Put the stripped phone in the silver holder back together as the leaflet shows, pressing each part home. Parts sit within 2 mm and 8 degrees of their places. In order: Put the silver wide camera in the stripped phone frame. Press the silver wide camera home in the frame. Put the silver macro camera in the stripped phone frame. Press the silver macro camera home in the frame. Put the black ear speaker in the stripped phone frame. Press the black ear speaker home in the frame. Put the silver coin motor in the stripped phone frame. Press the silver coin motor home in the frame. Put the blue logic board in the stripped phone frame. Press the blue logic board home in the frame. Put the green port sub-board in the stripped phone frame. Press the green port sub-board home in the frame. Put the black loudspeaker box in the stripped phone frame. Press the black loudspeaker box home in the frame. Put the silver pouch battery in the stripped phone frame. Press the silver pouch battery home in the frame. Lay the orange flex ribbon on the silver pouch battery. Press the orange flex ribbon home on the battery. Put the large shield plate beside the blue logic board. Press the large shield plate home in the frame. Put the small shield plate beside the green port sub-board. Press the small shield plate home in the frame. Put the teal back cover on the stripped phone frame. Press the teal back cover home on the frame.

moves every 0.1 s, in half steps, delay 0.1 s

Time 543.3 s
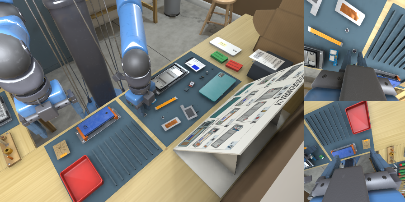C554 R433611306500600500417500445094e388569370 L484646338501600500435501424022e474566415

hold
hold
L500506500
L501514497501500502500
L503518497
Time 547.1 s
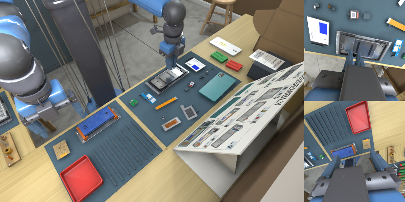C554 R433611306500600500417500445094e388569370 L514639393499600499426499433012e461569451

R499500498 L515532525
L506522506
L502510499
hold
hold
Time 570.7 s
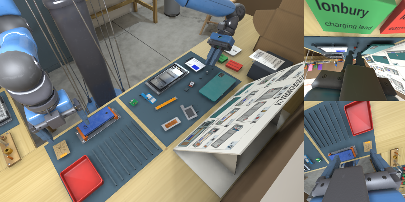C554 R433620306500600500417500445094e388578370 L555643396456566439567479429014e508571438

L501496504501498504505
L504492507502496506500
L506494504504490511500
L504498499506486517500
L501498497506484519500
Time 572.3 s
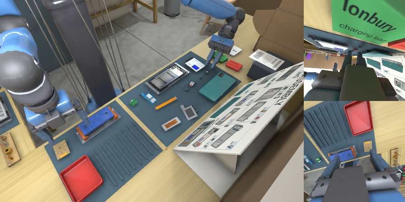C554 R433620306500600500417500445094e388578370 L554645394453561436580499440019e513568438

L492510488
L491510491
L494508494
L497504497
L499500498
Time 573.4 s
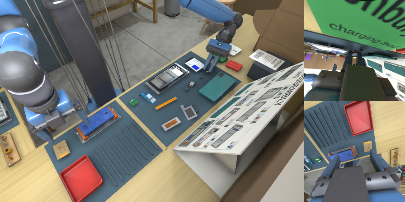C554 R433620306500600500417500445094e388578370 L552647391453561436580499440016e513568436

L500500500500500500497
hold
L500500500500500500497
hold
hold
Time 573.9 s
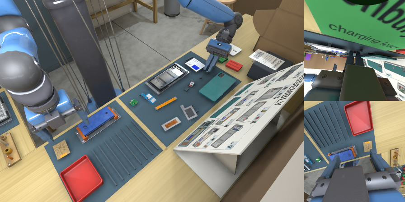C554 R433620306500600500417500445094e388578370 L552648391453561436580499440009e513568436

hold
L504490505
L504476507499500498500
L494460502499506490500
L479446494501512483500
L464454487499520473500
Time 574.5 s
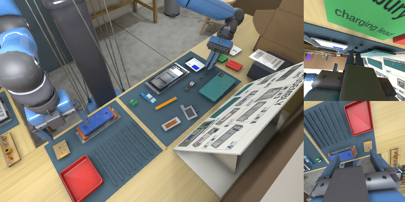C554 R433620306500600500417500445094e388578370 L553643392454563437579496439009e508571437

L451478479500530462500
L444496477500538456500
L446502476500540456500
L446504476501540460500
L446504478504542461500
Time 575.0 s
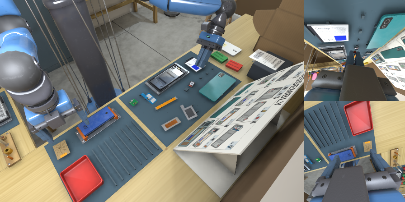C554 R433620306500600500417500445094e388578370 L540637387463578449553472420009e486578437

L446504478504544463500
L444504479505544465500
L444504479508546466500
L446502478508548468500
L446502478509548472500
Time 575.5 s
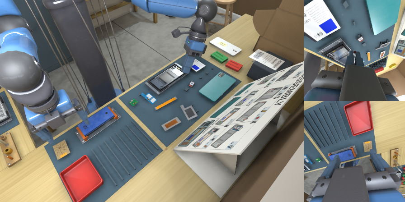C554 R433620306500600500417500445094e388578370 L525638381476591467503467406009e471579441

L446502478512548473500
L448502477513550475500
L447500480513550477500
L445502480516550478500
L446502478518550479500
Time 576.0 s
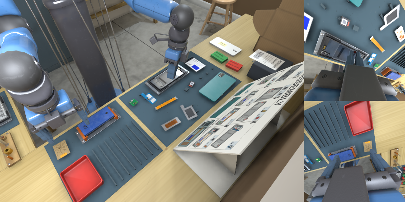C554 R433620306500600500417500445094e388578370 L510639375490598486453483414009e467579446

L456514481516544486500
L468530485512532492500
L483532493507518496500
L495522497
L500512500
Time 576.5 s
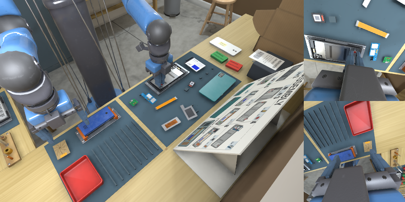C554 R433620306500600500417500445094e388578370 L500644371501600501425501434009e469579444

L500504500
hold
hold
hold
L501498502
hold
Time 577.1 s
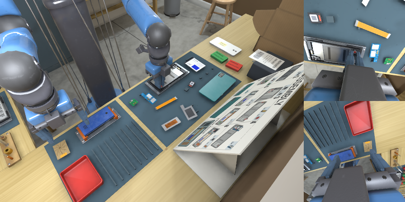C554 R433620306500600500417500445094e388578370 L500645371500600501424501435009e469579444

hold
hold
L500500500
L500502500
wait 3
L499498498
hold
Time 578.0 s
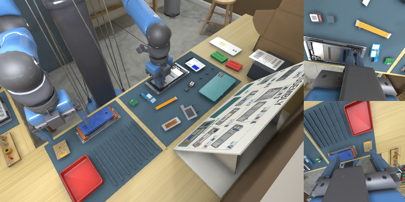C554 R433620306500600500417500445094e388578370 L500646371500600501424501434009e469579444

hold
hold
L501500502
hold
hold
L500500500
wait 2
L500500500498500501506
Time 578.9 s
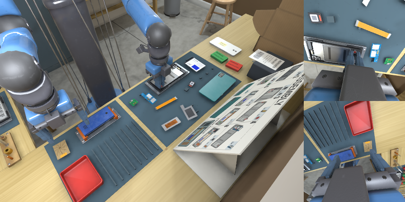C554 R433620306500600500417500445094e388578370 L500645371500600501424501434009e469579444

hold
hold
hold
hold
hold
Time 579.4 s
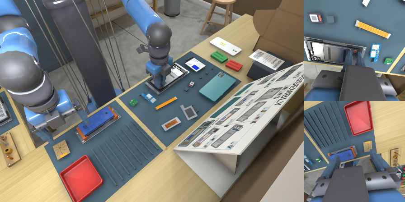C554 R433620306500600500417500445094e388578370 L500646371500600500424500434015e469579444

L500500500500500500485
L499498498
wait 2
L501500497
hold
L500502500
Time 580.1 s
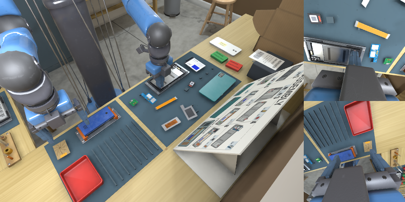C554 R433620306500600500417500445094e388578370 L500645370500600500424500434000e469579444

L500506500
L500508500
L500506500
hold
hold
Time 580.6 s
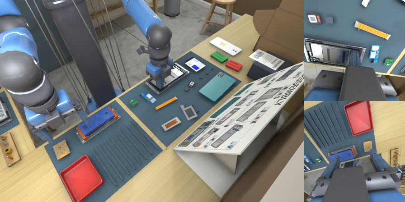C554 R433620306500600500417500445094e388578370 L500646370500600500424500434000e469579444

L500494500500500500539
L497482499501498502500
L489476480504496507500
L478478461509492509500
L468488443513488515500
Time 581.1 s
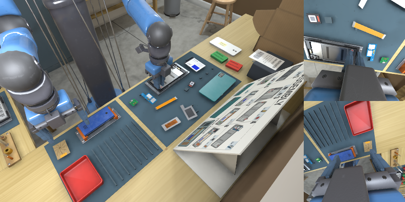C554 R433620306500600500417500445094e388578370 L498643367497600502426499433020e470579442

L463498434515486518500
L473514450513490513500
L485524473507494508500
L493518492501498504500
hold
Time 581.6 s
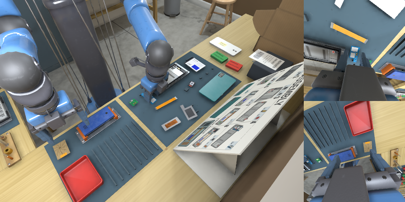C554 R433620306500600500417500445094e388578370 L492645355486598512432499426039e476577425

hold
hold
L498508501
L498516501502502499500
L496518501
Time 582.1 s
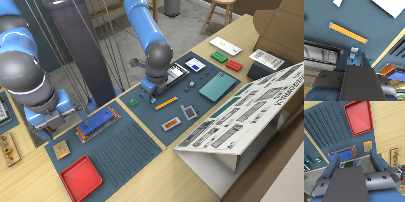C554 R433620306500600500417500445094e388578370 L491647356486598512432499427039e476577424

L497516503
L499512503
hold
L500500500
L500500500500500500497
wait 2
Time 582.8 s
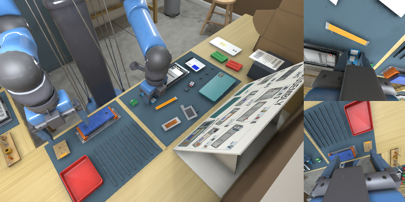C554 R433620306500600500417500445094e388578370 L491650356486598512432499427039e476577424

hold
L499500503500500500497
hold
L500500500500500500497
hold
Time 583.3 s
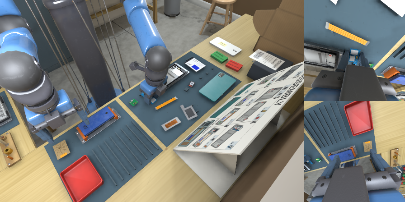C554 R433620306500600500417500445094e388578370 L491650356486598512432499427033e476577424

L500498500500500500497
hold
L500500500
hold
hold
L500486500
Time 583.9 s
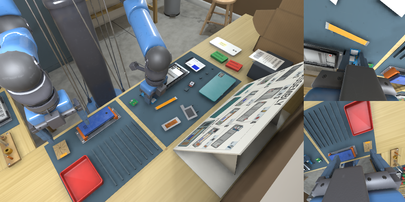C554 R433620306500600500417500445094e388578370 L491650356486598512432499427029e476577424

L505472503
L516454516497500499500
L528444535496502495500
L546458556494506494500
L562482572493506492500
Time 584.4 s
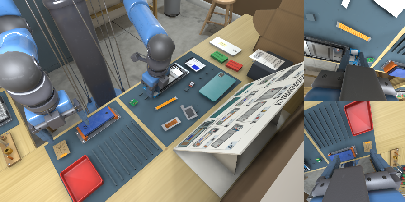C554 R433620306500600500417500445094e388578370 L494641359488599511431499427029e475578429

L567496581493506492500
L570500582492508490500
L570502582492508490500
L566506579492506490500
L553520563493506492500
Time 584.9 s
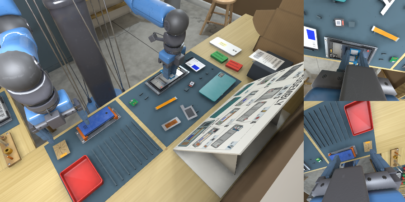C554 R433620306500600500417500445094e388578370 L512639380495600503427499432029e469579444

L535532541496504495500
L520532521499502496500
R500500500 L506522506
L500510500
hold
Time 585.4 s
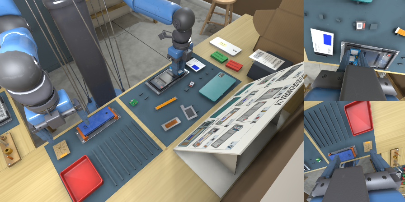C554 R433620306500600500417500445094e388578370 L521645390499600499424499434029e465579447

hold
hold
L501498502
L501498502502500499500
hold
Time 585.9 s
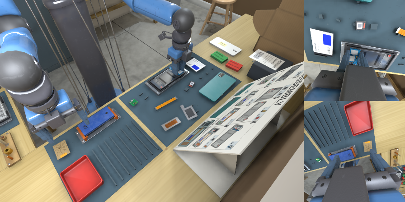C554 R433620306500600500417500445094e388578370 L521645390500600500424500434029e465579447

hold
hold
L499500498
hold
L500500500
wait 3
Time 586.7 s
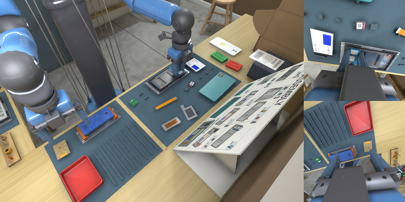C554 R433620306500600500417500445094e388578370 L520645390500600500424500434029e465579447

L500498500497500499500
hold
L501498502500500500500
hold
L500500500
L499500498500500500505
hold
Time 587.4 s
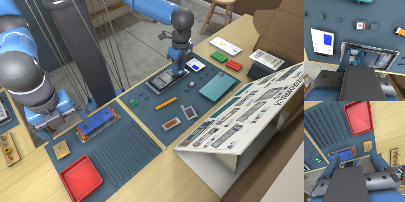C554 R433620306500600500417500445094e388578370 L521645390500600500424500434029e464579447

hold
hold
hold
hold
hold
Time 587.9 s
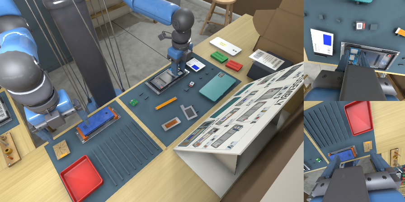C554 R433620306500600500417500445094e388578370 L521645390500600500424500434034e465579447

hold
L497500503500500500466
hold
L497500503
L497498503
L496498506
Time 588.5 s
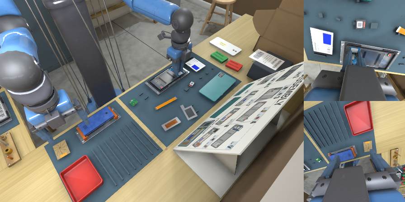C554 R433620306500600500417500445094e388578370 L520645391500600500424500434010e464579447

hold
L497500503
L497502503
L497506503
L498510501
